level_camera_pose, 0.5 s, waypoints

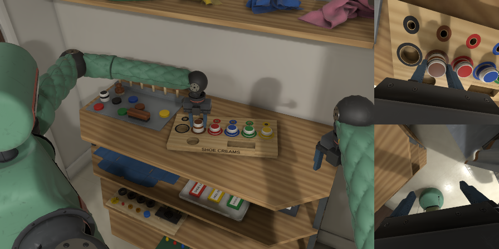R 356 693 646, 0 100 0, 55 0 -84, 110. L 0 913 1194, 0 100 0, 98 0 -17, 46. Camera 1773, -3 61 79, 100 5 0
R589673412500600500555500416110 L500728548500600500598500483046

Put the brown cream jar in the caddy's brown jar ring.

L500732549500600500599500483040
